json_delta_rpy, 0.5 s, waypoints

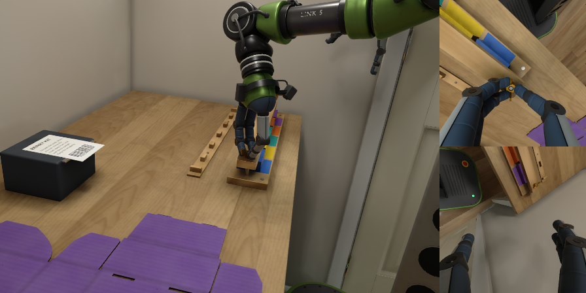R 230 -225 221, 41 0 -91, 91 0 41, 126, tips 0 -75 146, 12 74 147, -12 74 147. L 239 261 74, 0 0 -100, -84 54 0, 4, tips 0 11 145, 12 -11 146, -12 -10 146. Base. Camera -105 880 373, 52 -76 -39, -80 -59 9

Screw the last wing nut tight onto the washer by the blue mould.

{"right": {"position": {"x": -0.2, "y": 0.2, "z": 0.1}, "index": {"index_x": 0.0, "index_y": -0.1, "index_z": 0.0}, "middle": {"middle_x": 0.0, "middle_y": -0.1, "middle_z": 0.0}}, "left": {"position": {"x": 1.0, "y": 0.8, "z": 1.8}, "rotation": {"roll": 0.5, "pitch": 0.1, "yaw": -13.3}, "grip": 0.00, "thumb": {"thumb_x": 0.0, "thumb_y": -28.2, "thumb_z": -16.9}, "index": {"index_x": 0.0, "index_y": 23.3, "index_z": -12.0}, "middle": {"middle_x": 0.0, "middle_y": 20.5, "middle_z": -10.6}}, "base": {"forward": 0.0, "left": 0.1, "turn_left": 0.0}}
